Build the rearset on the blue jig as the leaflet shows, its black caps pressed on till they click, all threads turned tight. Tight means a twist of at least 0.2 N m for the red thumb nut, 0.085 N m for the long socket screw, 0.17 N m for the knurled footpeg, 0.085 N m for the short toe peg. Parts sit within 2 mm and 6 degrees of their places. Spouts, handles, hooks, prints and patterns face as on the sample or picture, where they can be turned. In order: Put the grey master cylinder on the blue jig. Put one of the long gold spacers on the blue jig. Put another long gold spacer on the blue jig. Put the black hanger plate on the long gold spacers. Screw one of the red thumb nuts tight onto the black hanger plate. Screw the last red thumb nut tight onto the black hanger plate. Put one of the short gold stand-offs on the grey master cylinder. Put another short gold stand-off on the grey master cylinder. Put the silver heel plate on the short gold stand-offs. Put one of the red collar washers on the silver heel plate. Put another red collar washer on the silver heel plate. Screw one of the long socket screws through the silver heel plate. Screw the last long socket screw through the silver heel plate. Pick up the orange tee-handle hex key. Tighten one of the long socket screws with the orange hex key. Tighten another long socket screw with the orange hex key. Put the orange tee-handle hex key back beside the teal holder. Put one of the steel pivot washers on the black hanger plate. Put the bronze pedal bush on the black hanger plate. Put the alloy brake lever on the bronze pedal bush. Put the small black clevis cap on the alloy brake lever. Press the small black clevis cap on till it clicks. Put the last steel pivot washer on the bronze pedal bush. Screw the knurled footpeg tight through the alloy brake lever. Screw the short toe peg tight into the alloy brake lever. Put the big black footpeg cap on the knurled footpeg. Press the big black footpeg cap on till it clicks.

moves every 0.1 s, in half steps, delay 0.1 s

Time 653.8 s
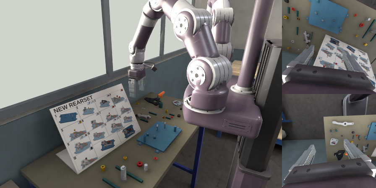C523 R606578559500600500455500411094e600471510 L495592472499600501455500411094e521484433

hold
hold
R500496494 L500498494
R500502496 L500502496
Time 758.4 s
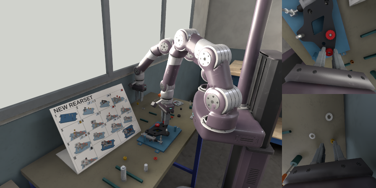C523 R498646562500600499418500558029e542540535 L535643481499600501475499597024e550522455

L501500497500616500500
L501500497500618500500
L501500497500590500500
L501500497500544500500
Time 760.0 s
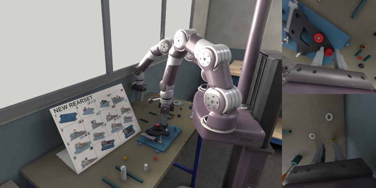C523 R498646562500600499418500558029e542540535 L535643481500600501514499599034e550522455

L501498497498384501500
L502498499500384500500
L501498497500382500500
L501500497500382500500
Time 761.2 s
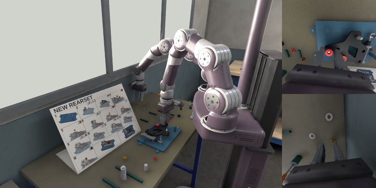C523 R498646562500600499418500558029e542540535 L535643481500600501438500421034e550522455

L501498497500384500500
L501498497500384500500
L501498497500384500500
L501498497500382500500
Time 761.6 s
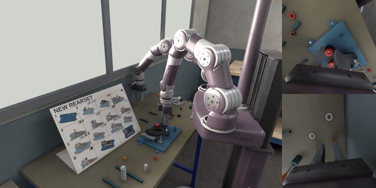C523 R498646562500600499418500558029e542540535 L535643481500600500521500402034e550522455

L502498499501382502500
L502498499501382502500
L501498497500392500465
L501498497500432500500
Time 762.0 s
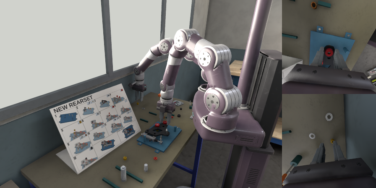C523 R498646562500600499418500558029e542540535 L535643481499600501588501453034e550522455

L501500497500476500500
hold
L502500499501508502500
L502500499501550502500
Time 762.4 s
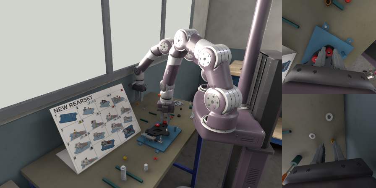C523 R498646562500600499418500558029e542540535 L535643480500600500596500471024e550522455

L501500497502594499500
L501500497502612499500
L501500497500616500500
L501500497500618500500
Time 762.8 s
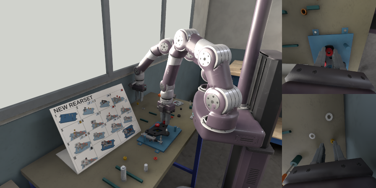C523 R498646562500600499418500558029e542540535 L535643481500600501557501418024e550522455

L501500497500618500500
L501500497500616500500
L501500497500616500500
L501500497500618500500
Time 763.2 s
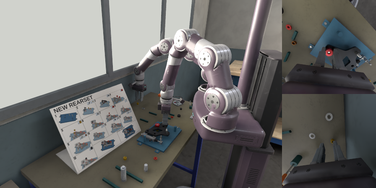C523 R498646562500600499418500558029e542540535 L535643481500600500474500404024e550522455

L501500497500618500500
L501500497500616500500
L501500497500616500500
L501500497500616500500
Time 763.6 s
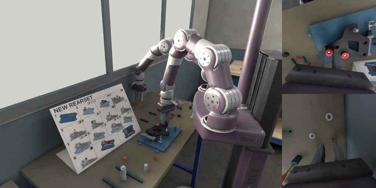C523 R498646562500600499418500558029e542540535 L535643481499600500409500459024e550522455

L501500497500616500500
L501500497500618500500
L501500497500618500500
L501500497500616500500
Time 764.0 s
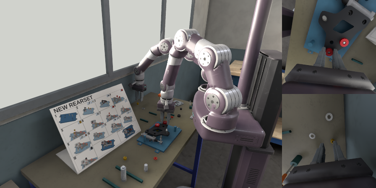C523 R498646562500600499418500558029e542540535 L535643481499600501410499544024e550522455

L501500497500616500500
L501500497500616500500
L501500497500616500500
L499500498500618500500
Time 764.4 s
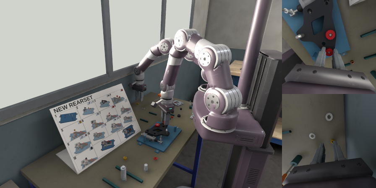C523 R498646562500600499418500558029e542540535 L535643481499600501475499597024e550522455

L499500498500618500500
L499500498500618500500
L499500498500608500500
L499500498500568500500
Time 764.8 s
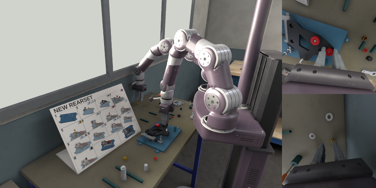C523 R498646562500600499418500558029e542540535 L535643481500600501558499581024e550522455

hold
L499500498500504500500
hold
hold
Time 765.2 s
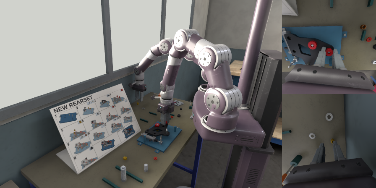C523 R498646562500600499418500558029e542540535 L535643481500600501573499568024e550522455

L499500498500500500510
hold
hold
hold
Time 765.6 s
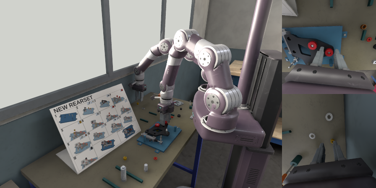C523 R498646562500600499418500558029e542541535 L535643481500600501574499568034e550523455

L504496499501490502500
L504498499501450502500
L501498497500408500500
L499498498500388500500
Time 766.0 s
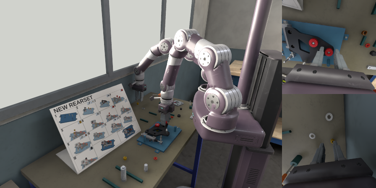C523 R498646562500600499418500558029e542540535 L535643481499600501554500584034e550522455

L499498498500384500500
L501500497500384500500
L503500497500384500500
L504498499500384500500
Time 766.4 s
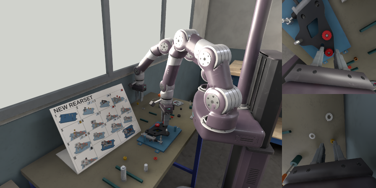C523 R498646562500600499418500558029e542540535 L535643480500600501471499596034e550523455

L502498499500384500500
L499498498500384500500
L501498497500382500500
L501498497500384500500
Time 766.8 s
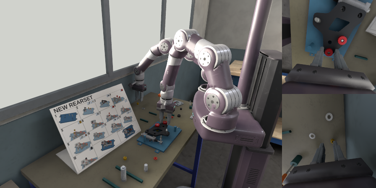C523 R498646562500600499418500558029e542540535 L535643481499600501408499539034e550523455

L501498497500384500500
L501500497500384500500
L502500499500384500500
L502498499500382500500
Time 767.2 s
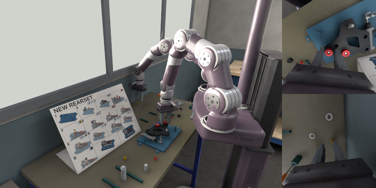C523 R498646562500600499418500558029e542540535 L535643481499600501411500454034e550523455

L501498497500384500500
L501498497500384500500
L501498497500384500500
L501498497500384500500
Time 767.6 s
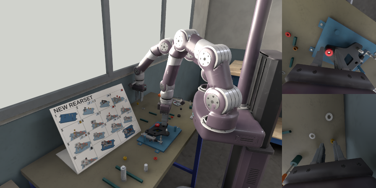C523 R498646562500600499418500558029e542540535 L535643481500600500478500402034e550523455

L501498497500384500500
L501500497501382502500
L501500497501384502500
L503498497500384500500
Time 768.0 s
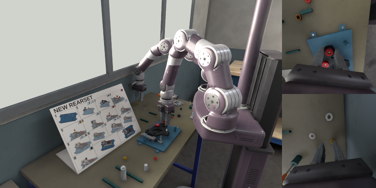C523 R498646562500600499418500558029e542540535 L535643481499600500561501421034e550523455

L502498499502392499465
L502498499500432500500
L501498497500476500500
hold
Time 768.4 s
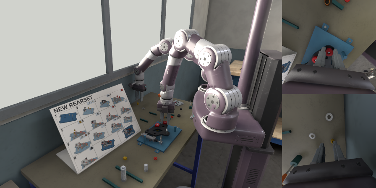C523 R498646562500600499418500558029e542540535 L535643481500600500596500472025e550523455

L501498497501508502500
L501498497500550500500
L501498497500594500500
L501498497500612500500
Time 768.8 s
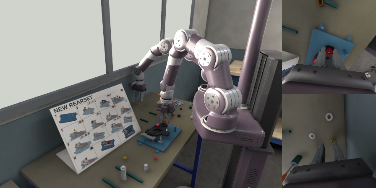C523 R498646562500600499418500558029e542540535 L535643481500600501586501449025e550523455

L501498497500616500500
L501498497500616500500
L501498497500618500500
L501498497500616500500
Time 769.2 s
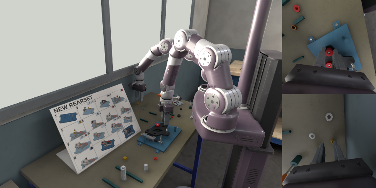C523 R498646562500600499418500558029e542540535 L535643481499600501517501401025e550523455

L501498497500616500500
L501498497500618500500
L501498497500618500500
L501498497500616500500
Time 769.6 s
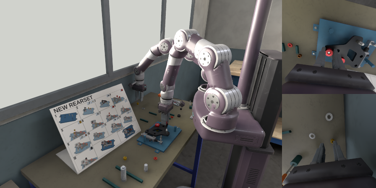C523 R498646562500600499418500558029e542540535 L535643481499600501435500424025e550523455

L501498497500616500500
L501498497500616500500
L501498497500616500500
L501498497500616500500
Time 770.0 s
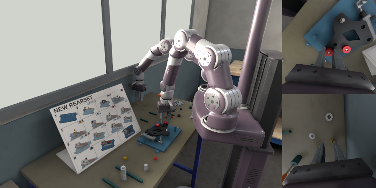C523 R498646562500600499418500558029e542540535 L535643481499600501400499501025e550523455

L501498497500616500500
L501498497500618500500
L501498497500618500500
Re500504500 L501498497500616500500e495498508
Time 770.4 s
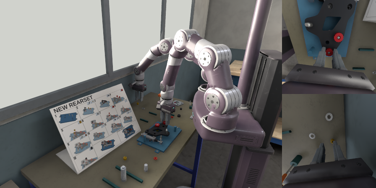C523 R498646562500600499418500558029e542540535 L535643481499600501437499578025e550523455

L501498497500616500500
L501498497500616500500
L501498497500616500500
L501498497500616500500
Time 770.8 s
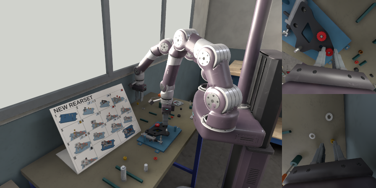C523 R498646562500600499418500558029e542541535 L535643481500600501519499598025e549522456

L501498497500608500500
L501498497500568500500
L501498497500526500500
hold
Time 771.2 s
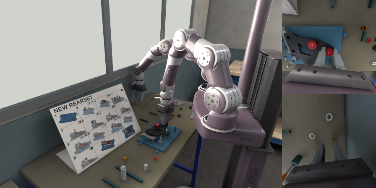C523 R498646562500600499418500558029e542541535 L535643481500600501573499569025e549522455

hold
hold
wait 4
L500498496498498501510
hold
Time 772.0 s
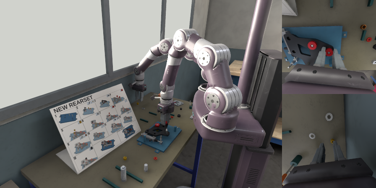C523 R498646562500600499418500558029e542541535 L535643481500600501573499568025e549522455

hold
hold
L502498499501474502500
L502498499501428502500
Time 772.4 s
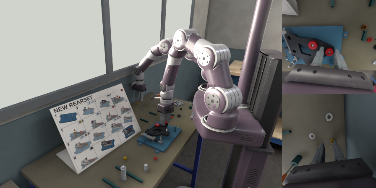C523 R498646562500600499418500558029e542541535 L535643480500600500571500570035e549522455

L501498497500396500500
L501498497500386500500
L501500497500382500500
L501500497500384500500
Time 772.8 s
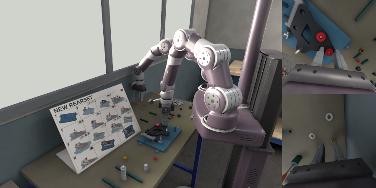C523 R498646562500600499418500558029e542541535 L535643480499600501503499600035e550522455

L501498497500384500500
L502498499500384500500
L501498497500382500500
L501498497500382500500
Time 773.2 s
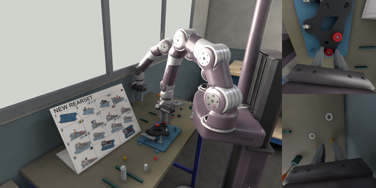C523 R498646562500600499418500558029e542541535 L535643480500600501425499567035e550522455

L501498497500384500500
L501500497500384500500
L501500497500382500500
L502498499500384500500
